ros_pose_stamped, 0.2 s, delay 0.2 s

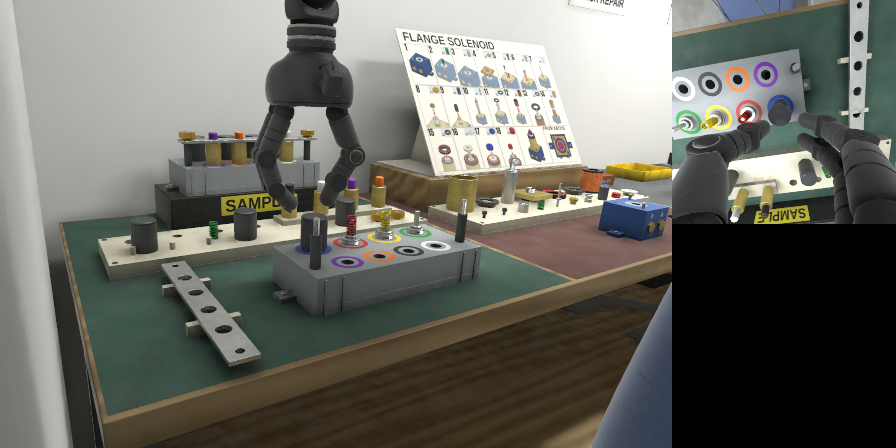R 605 87 126, 0 0 -100, 22 98 0, 35, tips 0 -29 177, 15 28 178, -15 29 178. Base. Camera 55 386 268, 81 -51 -28, -52 -85 4
pose: {position: {x: 0.6052, y: 0.0867, z: 0.1260}, orientation: {x: -0.111, y: -0.994, z: -0.001, w: 0.001}}
gripper: {position: 0.0348}
thumb: {thumb_x: 0.0000, thumb_y: -0.0291, thumb_z: 0.1766}
index: {index_x: 0.0152, index_y: 0.0276, index_z: 0.1776}
middle: {middle_x: -0.0152, middle_y: 0.0288, middle_z: 0.1785}
base: {forward: 0.0000, left: 0.0000, turn_left: 0.000}

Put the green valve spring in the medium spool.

pose: {position: {x: 0.6939, y: 0.1287, z: 0.1301}, orientation: {x: -0.333, y: -0.943, z: 0.000, w: -0.001}}
gripper: {position: 0.0366}
thumb: {thumb_x: 0.0000, thumb_y: -0.0295, thumb_z: 0.1767}
index: {index_x: 0.0152, index_y: 0.0291, index_z: 0.1776}
middle: {middle_x: -0.0152, middle_y: 0.0282, middle_z: 0.1784}
